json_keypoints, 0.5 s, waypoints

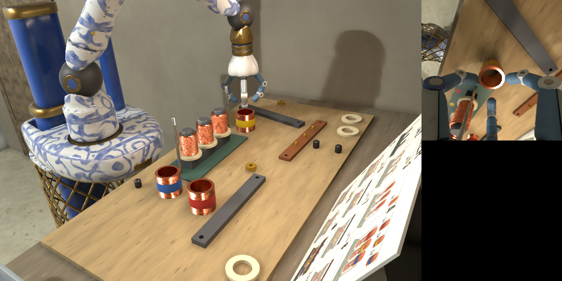R 334 355 95, 0 0 -100, 98 18 0, 52, tips 0 -34 135, 30 17 136, -30 17 135. Base. Camera 993 -407 498, -65 60 -46, 71 70 -9
{"arm": {"points": [334.3, 354.8, 215.5, 298.9, 348.4, 95.4, 370.1, 361.2, 95.5], "thumb": [0.0, -33.8, 135.0], "index": [29.9, 16.9, 135.5], "middle": [-29.8, 16.9, 134.9]}, "base": [0.0, 0.0, 0.000]}

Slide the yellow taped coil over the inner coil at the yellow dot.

{"arm": {"points": [335.7, 352.4, 175.8, 292.3, 344.5, 55.8, 379.3, 360.2, 55.9], "thumb": [0.0, -41.3, 144.2], "index": [36.9, 21.9, 145.5], "middle": [-36.7, 21.3, 145.7]}, "base": [0.2, -0.1, 0.000]}
